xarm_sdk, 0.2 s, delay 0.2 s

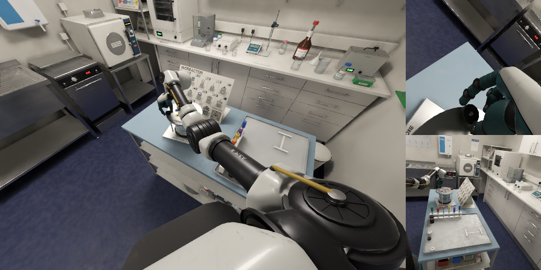R 683 -105 184, 0 0 -100, 66 75 0, 5, tips -1 31 125, 31 59 126, 7 45 70, -10 42 62, -22 41 56. Base. Head -25 50. Camera 64 -35 688, 58 -27 -77, -42 -91 0
arm.set_servo_cartesian([683.0, -104.6, 184.2, -180.0, 0.0, 139.0])
arm.set_gripper_position(47)
arm.move_thumb(-1.2, 31.5, 124.8)
arm.move_index(31.4, 59.0, 125.6)
arm.move_middle(6.7, 44.7, 70.0)
arm.move_ring(-9.8, 41.9, 61.9)
arm.move_little(-21.9, 40.7, 55.5)
base.move(0.0, 0.0, 0.0)
head.move(-25.0, 49.9)

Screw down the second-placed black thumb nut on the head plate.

arm.set_servo_cartesian([682.9, -104.5, 184.1, -180.0, 0.0, 139.0])
arm.set_gripper_position(0)
arm.move_thumb(8.9, 38.7, 124.8)
arm.move_index(24.2, 51.7, 123.9)
arm.move_middle(6.7, 44.6, 70.0)
arm.move_ring(-9.8, 41.8, 61.2)
arm.move_little(-21.7, 40.7, 55.6)
base.move(0.0, -0.1, 0.0)
head.move(-24.9, 49.9)
